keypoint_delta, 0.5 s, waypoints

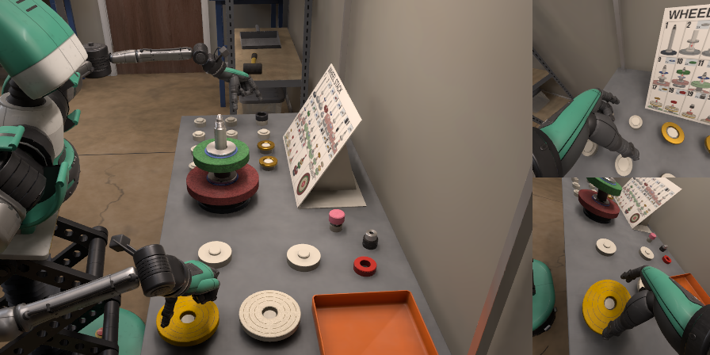R -152 716 683, -14 98 11, 58 0 82, 96, tips 15 -12 123, 23 105 125, 6 106 125, -10 40 66, -21 39 60. L -60 669 1541, 33 87 -36, -73 0 -68, 67, tips 15 9 124, 15 -102 125, 7 -43 74, -10 -40 66, -21 -39 59. Base. Camera 1574, 0 53 85, 100 0 0

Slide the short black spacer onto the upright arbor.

R500500500t501500500i500501500m500500500r500500500l500500500 L510539597553501517498500557t500500500i500500500m500500499l500500500 B500500500
